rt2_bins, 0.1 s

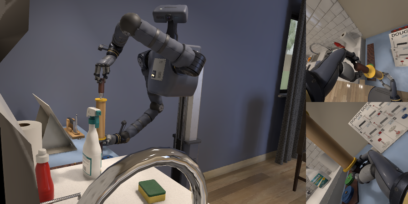R 397 -89 71, 52 85 -3, 85 -51 16, 22, tips 15 28 124, 21 65 126, 6 66 126, -11 63 122, -28 61 109. L 401 -83 408, 0 0 -100, -83 -56 0, 22, tips 15 -27 124, 24 -65 125, 6 -64 124, -10 -42 56, -22 -42 51. Base. Camera 788 1162 535, -48 -86 -17, -88 48 7

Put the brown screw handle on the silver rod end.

0 128 128 128 128 128 128 237 128 128 128 128 128 128 128 128 128 128 128 128 128 128 128 128 127 126 129 128 128 236 128 128 128 128 128 128 128 128 128 128 128 128 128 128 128 128 128 128
